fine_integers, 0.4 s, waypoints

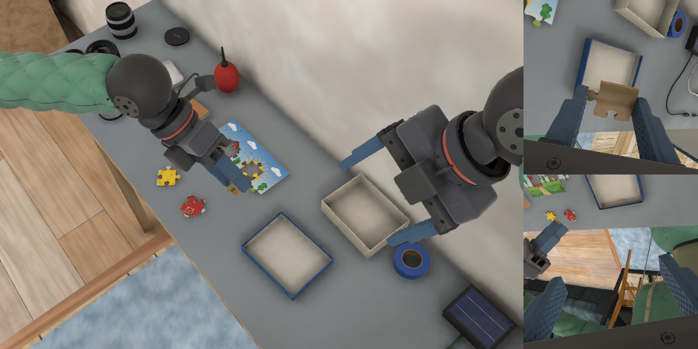R 592 -208 318, -13 52 -85, -40 -81 -43, 90. L 624 19 146, 5 -60 -80, -22 -79 58, 44. Base. Camera 286 -262 830, 45 30 -84, 49 -87 -5
59201,-20792,31820,-25672,4963,3243,9001,62404,1948,14616,24905,-2539,1581,4355,0,0,0

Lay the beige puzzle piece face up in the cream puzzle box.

59989,-17359,33236,-22790,6731,4368,8202,62643,886,20491,21636,-3376,2145,3868,0,-2,-1
